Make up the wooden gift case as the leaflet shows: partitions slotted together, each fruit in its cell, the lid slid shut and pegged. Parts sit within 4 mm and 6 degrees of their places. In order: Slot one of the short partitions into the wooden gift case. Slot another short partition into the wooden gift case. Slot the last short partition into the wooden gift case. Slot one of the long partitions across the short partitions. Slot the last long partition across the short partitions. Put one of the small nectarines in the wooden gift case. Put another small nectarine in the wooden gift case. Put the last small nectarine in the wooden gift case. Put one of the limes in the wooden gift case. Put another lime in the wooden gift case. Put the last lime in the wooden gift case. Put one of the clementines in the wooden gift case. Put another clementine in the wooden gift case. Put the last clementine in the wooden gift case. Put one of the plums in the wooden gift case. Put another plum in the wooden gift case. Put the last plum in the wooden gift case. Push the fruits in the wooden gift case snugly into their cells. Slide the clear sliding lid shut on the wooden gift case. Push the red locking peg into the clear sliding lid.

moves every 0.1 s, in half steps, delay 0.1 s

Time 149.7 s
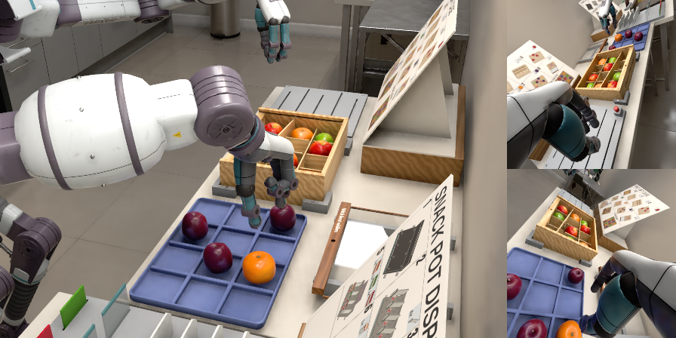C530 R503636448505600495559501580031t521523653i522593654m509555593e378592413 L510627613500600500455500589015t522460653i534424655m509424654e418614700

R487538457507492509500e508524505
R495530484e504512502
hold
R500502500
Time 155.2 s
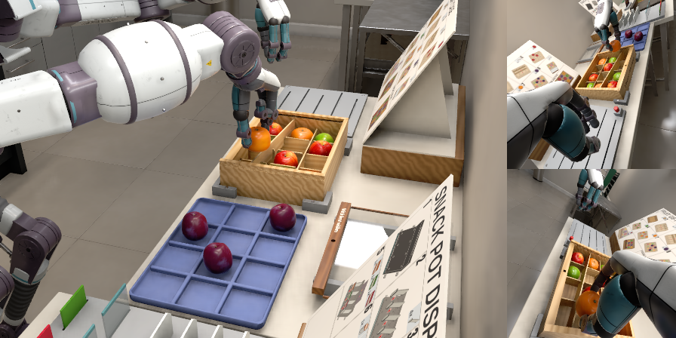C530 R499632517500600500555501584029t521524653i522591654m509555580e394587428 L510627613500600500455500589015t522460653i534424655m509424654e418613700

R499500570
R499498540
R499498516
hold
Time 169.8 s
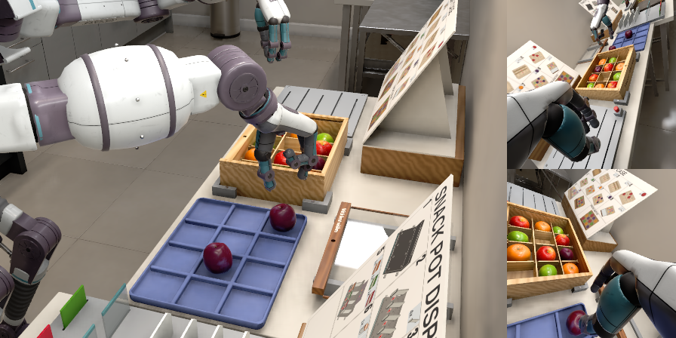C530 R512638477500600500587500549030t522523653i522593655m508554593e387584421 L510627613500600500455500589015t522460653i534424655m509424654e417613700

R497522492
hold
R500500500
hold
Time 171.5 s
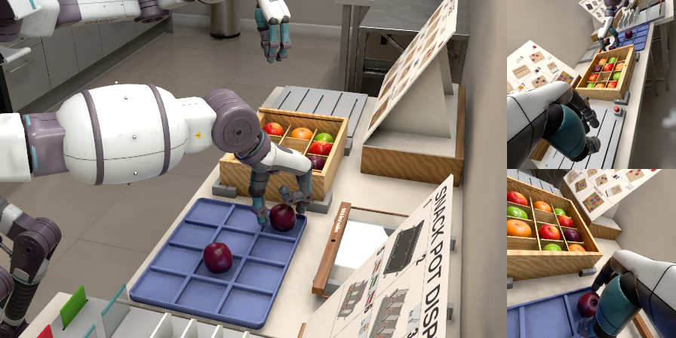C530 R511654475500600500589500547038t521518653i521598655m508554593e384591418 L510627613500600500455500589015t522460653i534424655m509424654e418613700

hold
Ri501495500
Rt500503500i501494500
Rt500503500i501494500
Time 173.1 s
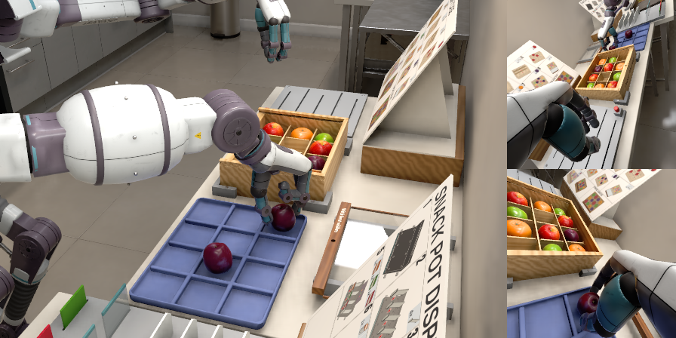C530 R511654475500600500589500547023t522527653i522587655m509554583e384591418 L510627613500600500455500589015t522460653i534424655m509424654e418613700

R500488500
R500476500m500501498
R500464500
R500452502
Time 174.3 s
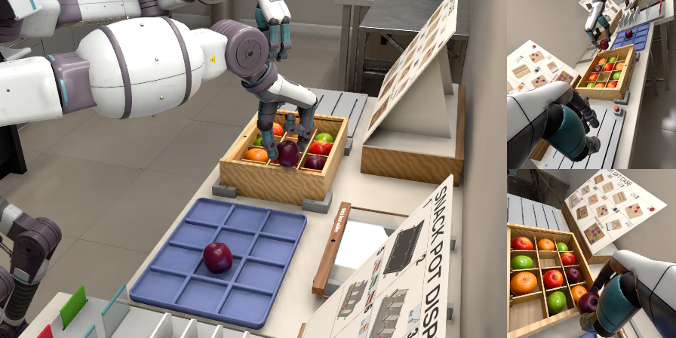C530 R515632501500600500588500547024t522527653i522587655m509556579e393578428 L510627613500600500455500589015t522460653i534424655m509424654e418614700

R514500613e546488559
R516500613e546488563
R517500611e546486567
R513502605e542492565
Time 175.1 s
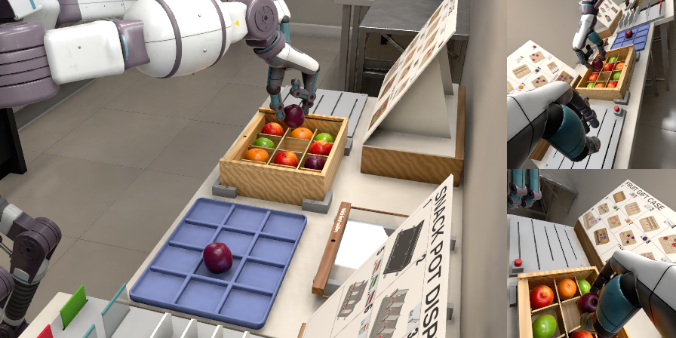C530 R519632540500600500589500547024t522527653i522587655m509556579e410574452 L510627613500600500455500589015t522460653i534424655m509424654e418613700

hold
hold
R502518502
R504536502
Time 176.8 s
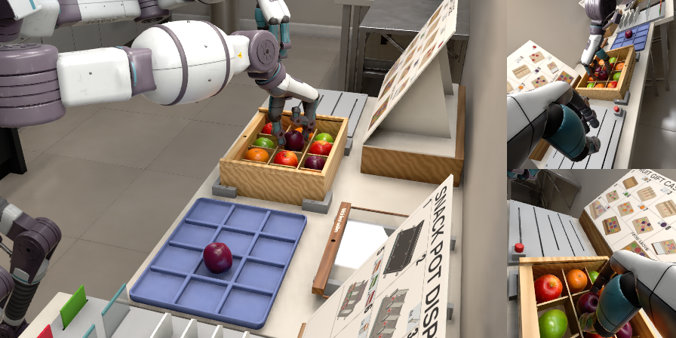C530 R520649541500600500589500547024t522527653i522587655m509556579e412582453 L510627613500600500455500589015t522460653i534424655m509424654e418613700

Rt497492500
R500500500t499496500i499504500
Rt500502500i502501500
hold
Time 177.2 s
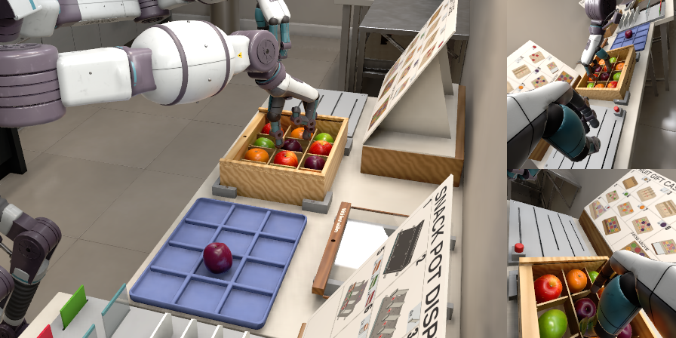C530 R520648541500600500589500547034t519520653i522592655m509556579e412582453 L510627613500600500455500589015t522460653i534424655m509424654e418613700

Ri502500500
Rt500502500i502500500
Rt500501500i502500500
Ri502500500
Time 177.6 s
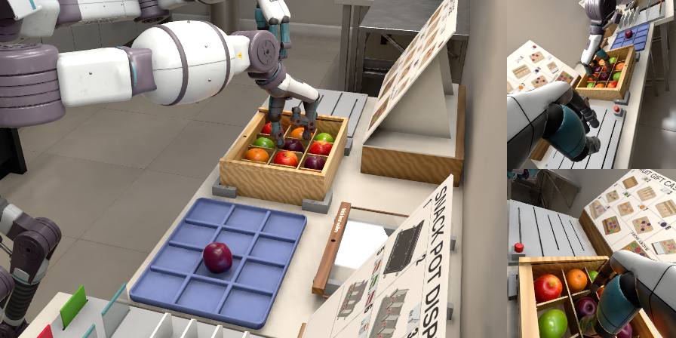C530 R520649541500600500589500547031t519523653i524593655m509556579e412582453 L510627613500600500455500589015t522460653i534424655m509424654e418613700

Ri502500500
Ri502500500
Ri502500500
R500492500t502501500i494500500m500499514
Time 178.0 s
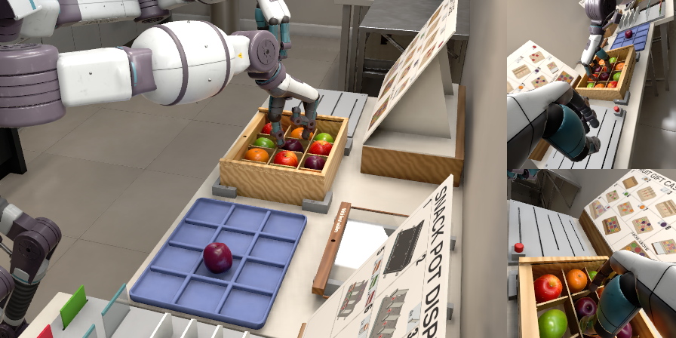C530 R520649541500600500589500547031t519523653i527593655m509556579e412582453 L510627613500600500455500589015t522460653i534424655m509424654e418613700

R500470500t502503500
R498446494500502500500t502501500i495502500
R493430482498508502500i499499500e488454493
R486436463494518504500e483442489
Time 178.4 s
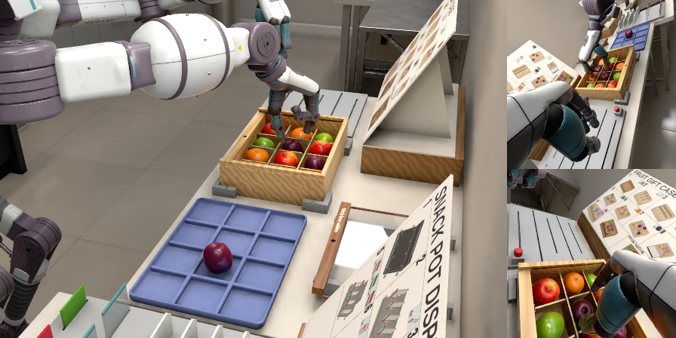C530 R520643541500600500589500546029t521525653i522593655m509554592e411580453 L510627613500600500455500589015t522460653i534424655m509424654e418613700

R480460445490528503500e475444480
R477488432488534503500e475454478
R477500426486536505500e477458482
R475500426486536505500e479462485
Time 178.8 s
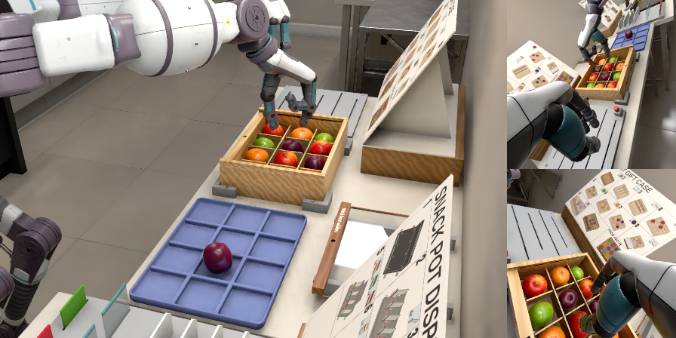C530 R516634530498600494596504529029t521524653i522592655m509554592e407568449 L510627613500600500455500589015t522460653i534424655m509424654e418614700

R475500426486536505500e479464487
R475502426486536505500
R477502426486536505500
R477498426486534505500
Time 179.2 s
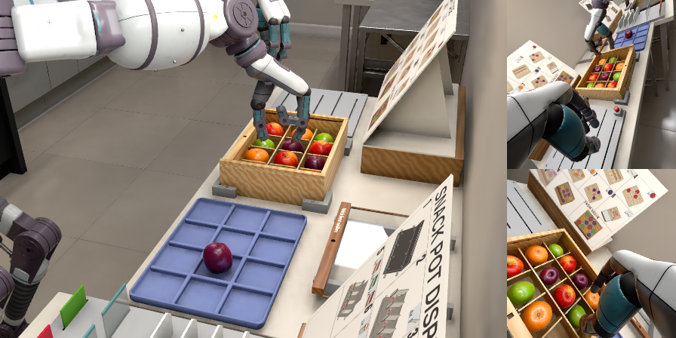C530 R511634514492599486600509502029t521524653i522592655m509554592e402562445 L510627613500600500455500589015t522460653i534424655m509424654e418614700

R475500426485534507500e490474499
R475500426485536507500e492476501
R477500426486536505500e492478501
R477504426486536505500e494484502
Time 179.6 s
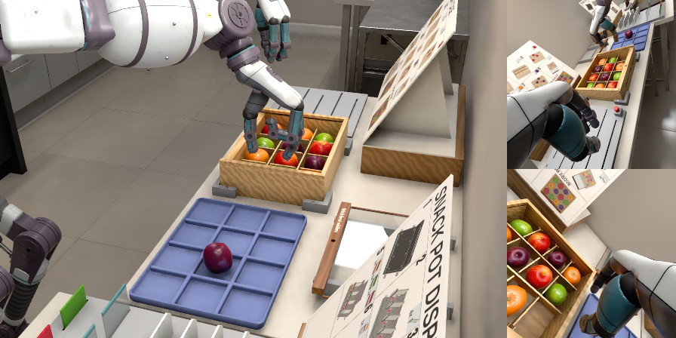C530 R505634498484597480596511476029t521524653i522592655m509554592e399557444 L510626613500600500455500589015t522460653i534424655m509424654e418613700

R477502426486536505500e496484504
R475502424484536505500
R475500424484536505500
R477500424485536507500
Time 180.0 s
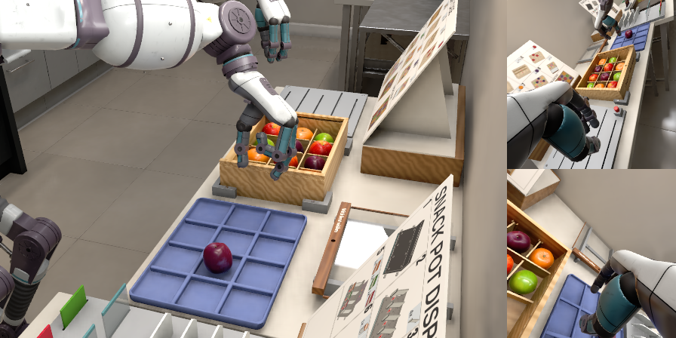C530 R500634482476594476586510450029t521524653i522592655m509554592e397554443 L510627613500600500455500589015t522460653i534424655m509424654e418613700

R477502424485536507500e504496506
R477504424485536507500e502498504
R477502426486536505500e502498504
R477510426486534505500
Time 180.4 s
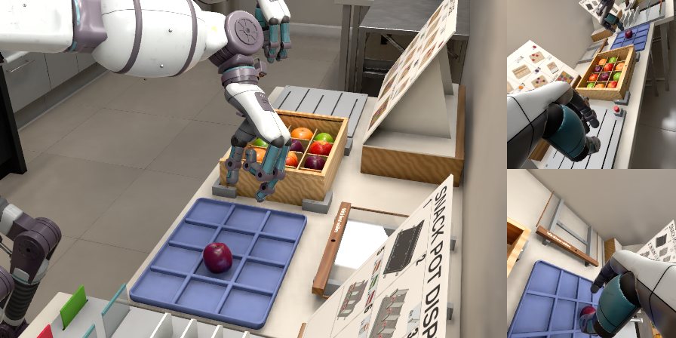C530 R495634465466591475570507429029t521524653i522592655m509554592e397553442 L510627613500600500455500589015t522460653i534424655m509424654e418613700

R477520428486534505500
R480534437488530505500
R489542459492518503500e510522501
R495538482496508504500e510516505
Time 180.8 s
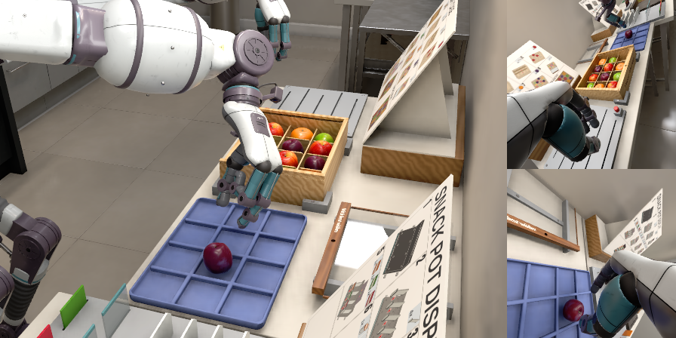C530 R489638451458588477550501413029t521524653i522592655m509554592e397557442 L510627613500600500455500589015t522460653i534424655m509424654e418613700

R498520498
R500506500
hold
hold
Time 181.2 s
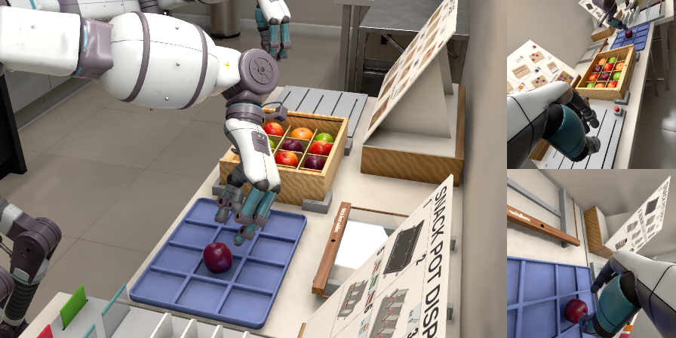C530 R489643448455586477547500412029t521524653i522592655m509554592e399559442 L510627613500600500455500589015t522460653i534424655m509424654e418613700

hold
R492516497t500499500
R486530495t500496500i500504500
R480546493t500493500i500507500
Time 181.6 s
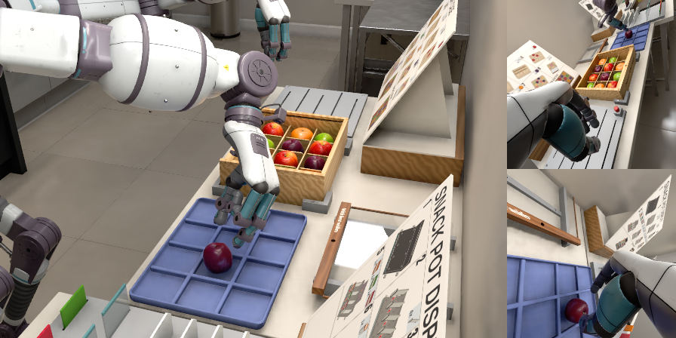C530 R488645448455586477547500412029t521524653i522592655m509554592e399559442 L510627613500600500455500589015t522460653i534424655m509424654e418613700

R480550493
R484544493e499516490
R490530495e500508496
R494516500
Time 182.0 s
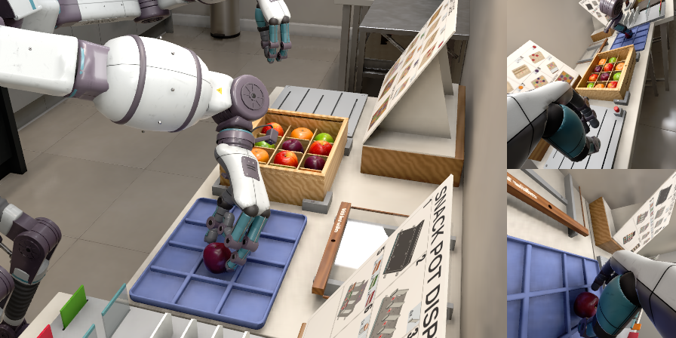C530 R484654446455586477547500412039t521518653i522599655m509555593e398563439 L510627613500600500455500589015t522460653i534424655m509424654e418613700

hold
hold
hold
Rt500506500i499497500
Rt500507500i500495500
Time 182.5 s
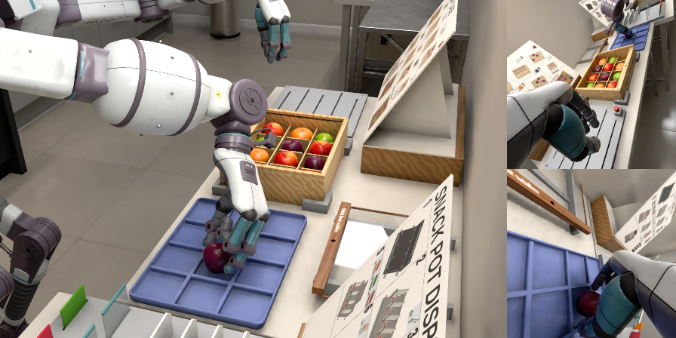C530 R484655446455586477547500412039t521518653i522599655m509555593e398564438 L510627613500600500455500589015t522460653i534424655m509424654e418613700

hold
Rt500504500i500494500
Rt500503500i500494500
Rt500503500i500494500
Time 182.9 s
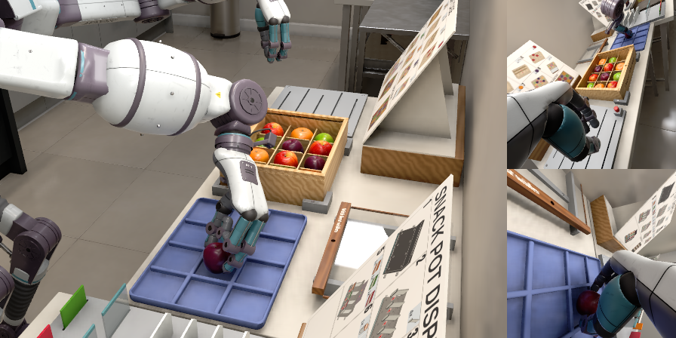C530 R484655446455586477547500412029t521525653i522593655m509555593e398564438 L510627613500600500455500589015t522460653i534424655m509424654e418613700

Rt500499500i500498500
Rt501504499i501494499m500500499
Rt501509498i501490498m500500496
Rt501512498i502488498
Rm500500496
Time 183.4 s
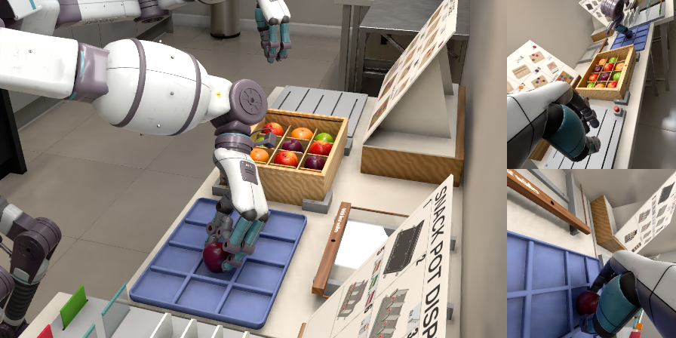C530 R484655446455586477547500412027t521525653i522590655m509555591e398564438 L510627613500600500455500589015t522460653i534424655m509424654e418613700

Rt501512498i502488498m500500496
Rm500500496
Ri501488498m500500496
Rm500500496
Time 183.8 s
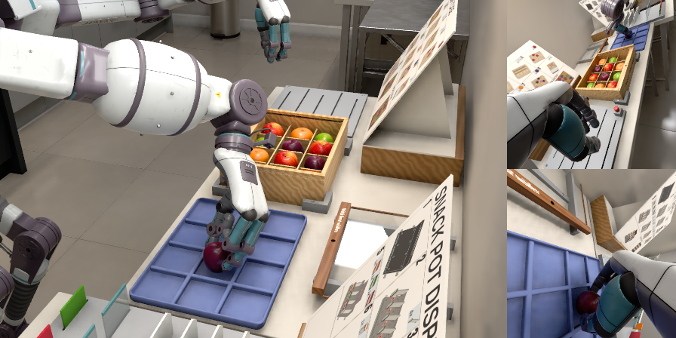C530 R484655446455586477547500412024t522527653i523589655m509555586e398564438 L510627613500600500455500589015t522460653i534424655m509424654e418613700

hold
Rm500500496
R500494498
R500484498
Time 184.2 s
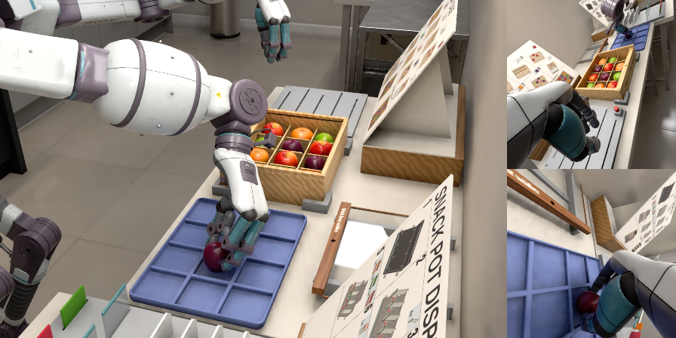C530 R484655446455586477547500412024t522527653i522588655m509555581e398564438 L510627613500600500455500589015t522460653i534424655m509424654e418613700

R500472500m500501498
R500464502
R502446502e490470503
R502422502e487456507
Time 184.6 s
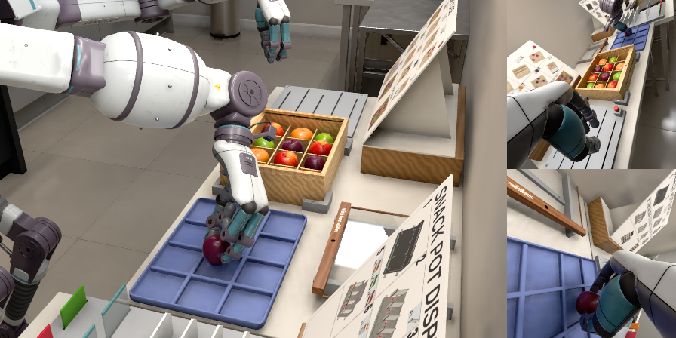C530 R484650446455586477547500412025t522527653i522588655m509556578e397562438 L510627613500600500455500589015t522460653i534424655m509424654e418613700

R505414522
R508424553
R515452581
R521478598e536492557
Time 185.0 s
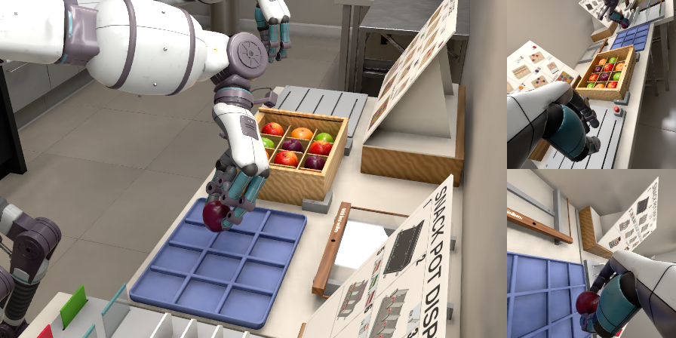C530 R485634451456587477547500412025t522527653i522588655m509556578e396554441 L510626613500600500455500589015t522460653i534424655m509424654e418613700

R523498606e544498567
R523502608e541500569
R521500608e541506569
R519498606e539506571
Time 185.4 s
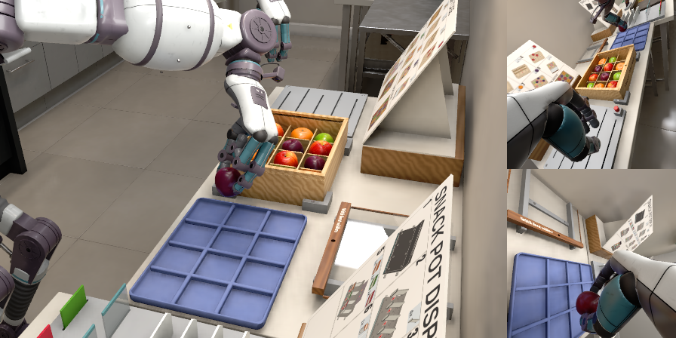C530 R489632473456586477547500412025t522527653i522588655m509556578e404553454 L510627613499600500455500589015t522460653i534424655m509424654e418614700

R519500606e537508573
R521500608e537512577
R521500606e535514579
R519500602e531514578
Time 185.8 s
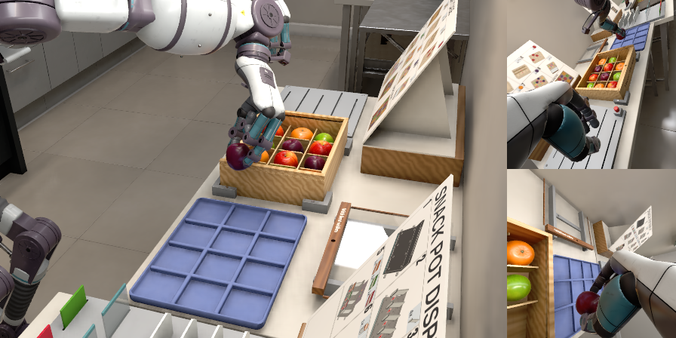C530 R493632495455586477547500412025t522527653i522588655m509556578e412555470 L510627613500600500455500589015t522460653i534424655m509424654e418613700

R516500587e523510570
R512500563
R506500536
hold
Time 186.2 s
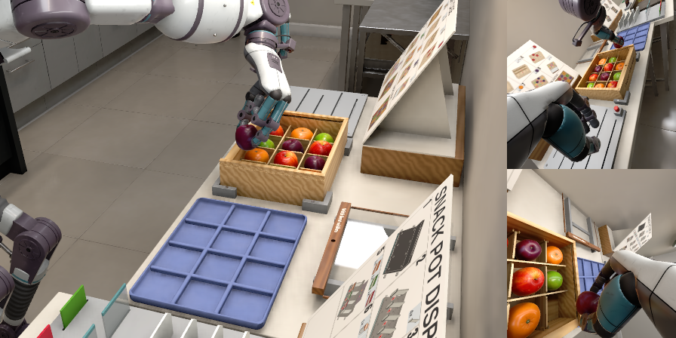C530 R496632514455586476547500412025t522527653i522588655m509556578e417557484 L510627613500600500455500589015t522460653i534424655m509424654e418613700

R500500502
hold
hold
R500518500
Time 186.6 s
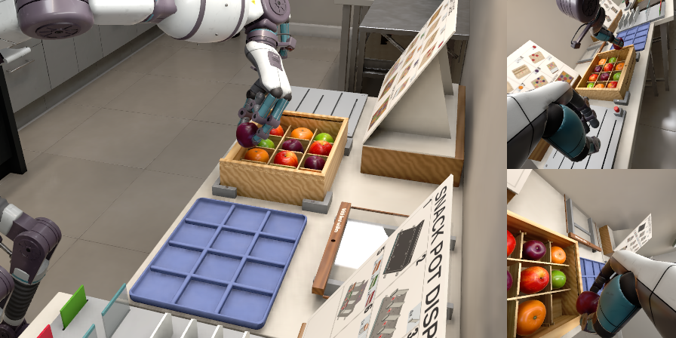C530 R497632515455586477547500412025t522527653i522588655m509556578e418558486 L510627613500600500455500589015t522460653i534424655m509424654e418613700

R502536498
R502550496
R500552496
R498550498
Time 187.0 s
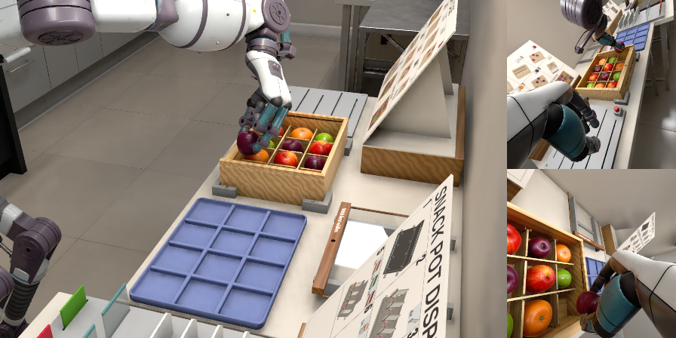C530 R497638515455586477547500412025t522527653i522588655m509556578e419561485 L510627613500600500455500589015t522460653i534424655m509424654e418613700

R500540500500502498500
R500534502
R500528500
R500518500
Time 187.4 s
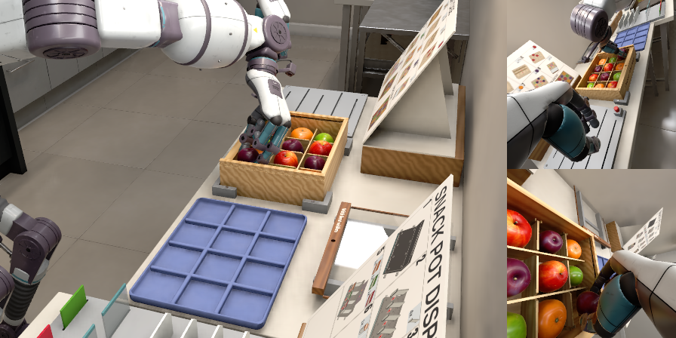C530 R497647515456587477546500411025t522527653i522588655m509556578e420567485 L510627613500600500455500589015t522460653i534424655m509424654e418613700

hold
hold
hold
Rt499495500i500505500
Rt498492500
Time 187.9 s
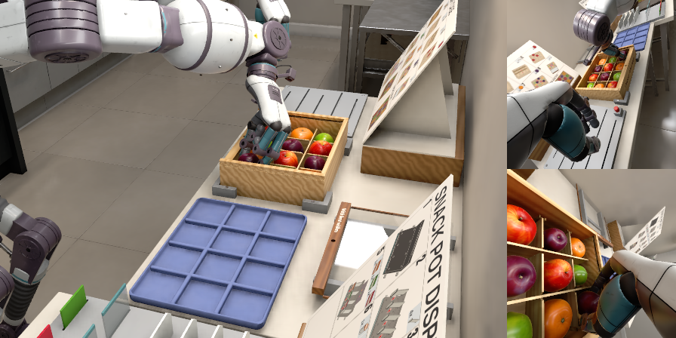C530 R497650515456587477546500411025t522527653i522588655m509556578e421568485 L510627613500600500455500589015t522460653i534424655m509424654e418613700

Rt498491500
Rt498490500i499502500
hold
Rt499494500
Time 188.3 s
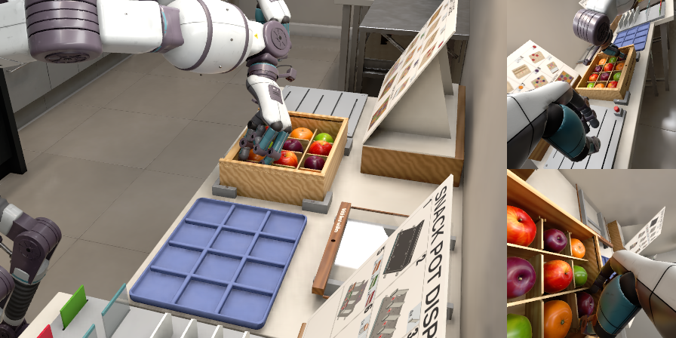C530 R497649515456587477546500411031t521523653i522591655m509556578e421568485 L510627613500600500455500589015t522460653i534424655m509424654e418613700

Rt499497501
Rt500500501
Rt500503501
Rt501504501i500501501
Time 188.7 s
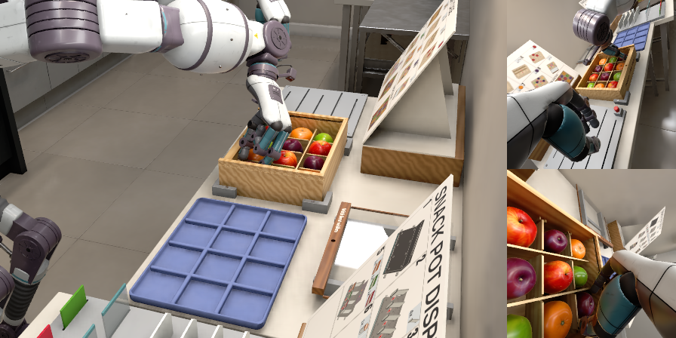C530 R497649515456587477546500411031t521522653i522591655m509556578e421568485 L510627613500600500455500589015t522460653i534424655m509424654e418613700

hold
Rt500500499i500498500
Ri500499499
Rt500498499i500501499
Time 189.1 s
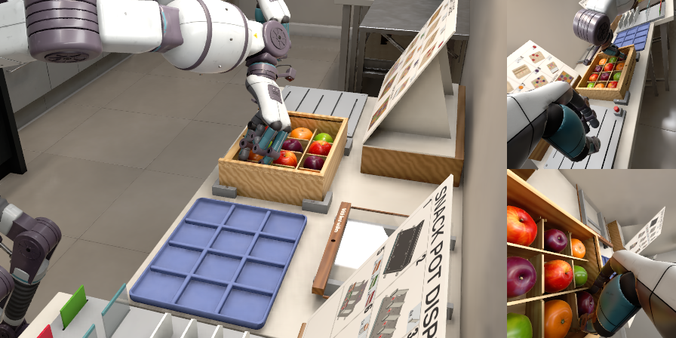C530 R497649515456587477546500411028t522525653i522591655m509556578e421568485 L510627613500600500455500589015t522460653i534424655m509424654e418613700

R500498500t500500501i500501500m500498510
R504480502t500500501i500501500m500499510
R510456505500498500500i500501500e498496498
R510436503502492500500m500500507e493480491
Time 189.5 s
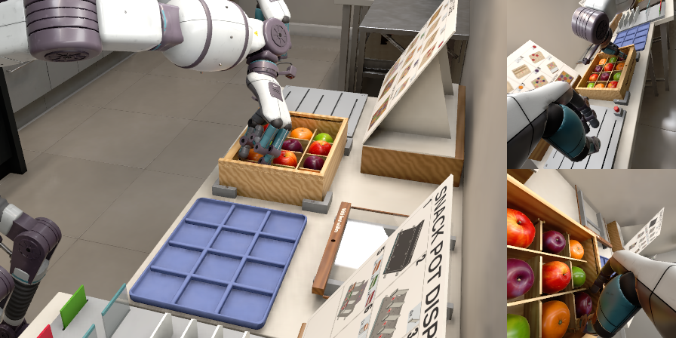C530 R497647515456587477546500411028t521524654i522591655m509554587e421568485 L510627613500600500455500589015t522460653i534424655m509424654e418613700

R504430494506486500500e485460481
R501444486508476499500
R497468482510468497500
R497488478512464497500
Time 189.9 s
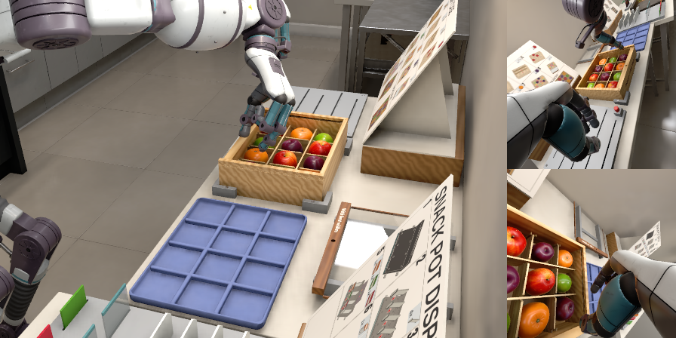C530 R498634514460588475558503419028t521524654i522592655m509554592e418561480 L510627613500600500455500589015t522460653i534424655m509424654e418613700

R499492478514462499500
R497492478514462499500e469500422
R497490478514464497500
R497490478514464497500
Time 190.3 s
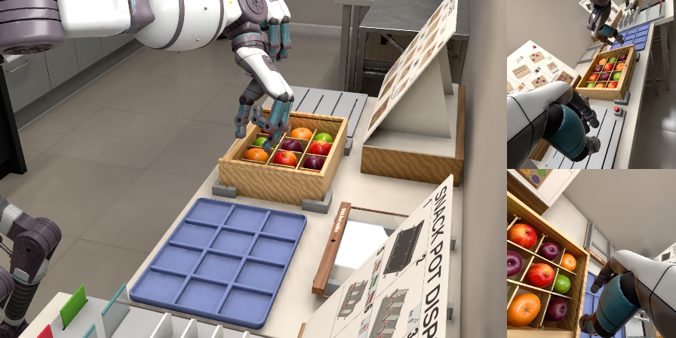C530 R498632509468591473578509438028t521524654i522592655m509554592e412558466 L510627613500600500455500589015t522460653i534424655m509424654e418613700

R497490478514462497500
R497492478514462497500
R498492476514464497500e460504433
R498492476514464499500e460506437
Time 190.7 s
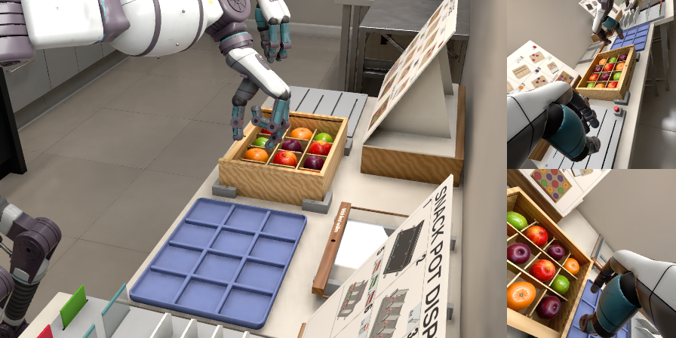C530 R498631505477594474592512463028t521524654i522592655m509554592e404559451 L510627613500600500455500589015t522460653i534424655m509424654e418613700

R498490476514464499500e460514437
R498492476514462497500e460520437
R498492476514462497500e458520439
R498494476514464497500e463522447
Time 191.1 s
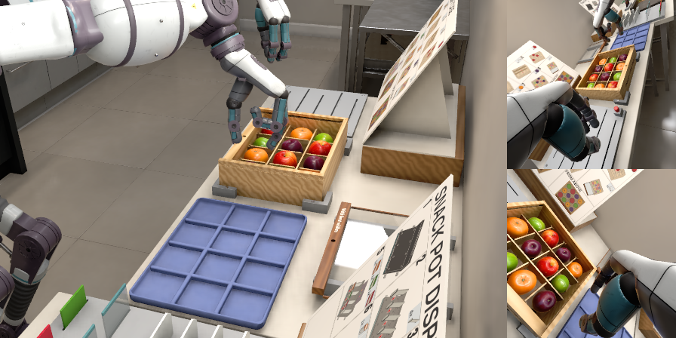C530 R498629500486596477599513491028t521524654i522592655m509554593e396561438 L510627613500600500455500589015t522460653i534424655m509424654e418614700

R498494476514464499500
R500492476514464499500
R500492474514462499500
R500494474514462499500
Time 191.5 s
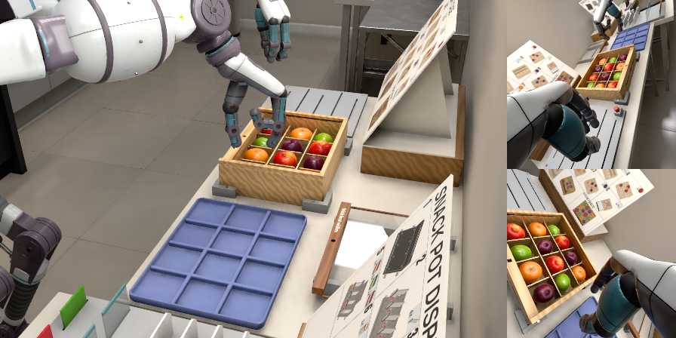C530 R498627496492598483598511519028t521524654i522592655m509554593e389566427 L510627613500600500455500589015t522460653i534424655m509424654e418614700

R500492474514464497500e470532464
R498494476514464499500e476532470
R498492476514464499500e480534475
R500492476514464499500e485540479
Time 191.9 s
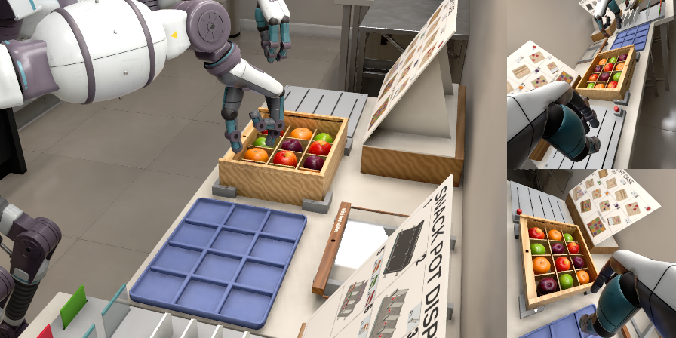C530 R498625491497600490589507546028t521524654i522592655m509554593e383573420 L510627613500600500455500589015t522460653i534424655m509424654e418614700

R502492476514464499500e491536485
R501498480512472499500
R501496486508480499500
R498498494504488500500
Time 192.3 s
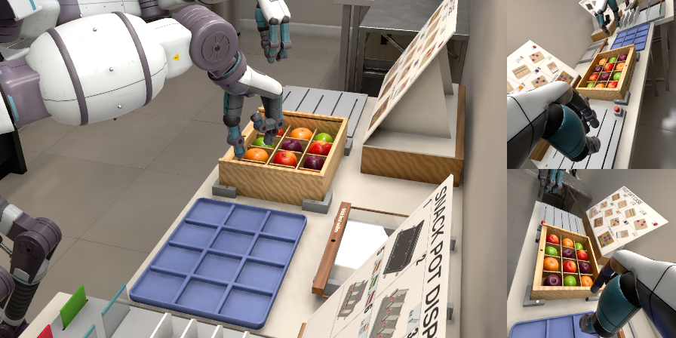C530 R498624487500600499576500565028t521524654i522592655m509554593e380580416 L510627613500600500455500589015t522460653i534424655m509424654e418614700

hold
hold
hold
R507508517498500502500t500502500i500499500
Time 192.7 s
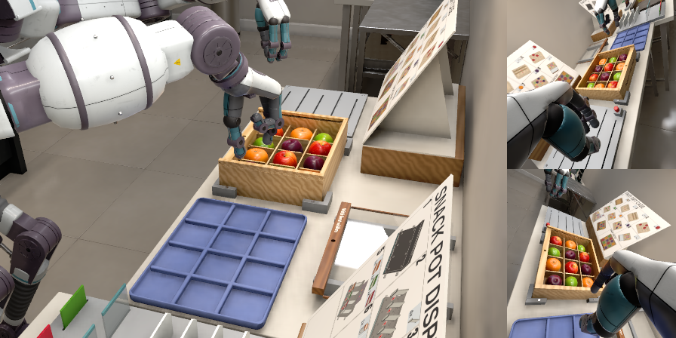C530 R498623486500600500573500568028t521524654i522592655m509554593e381582416 L510627613500600500455500589015t522460653i534424655m509424654e418614700

R514518533496500504500t500506500i500496500
R520530555495500508500t500509499i501493500
R525534568493502508500t500511499i501490500e553494548
R529538578491500507500t500511500i501489500e556492556
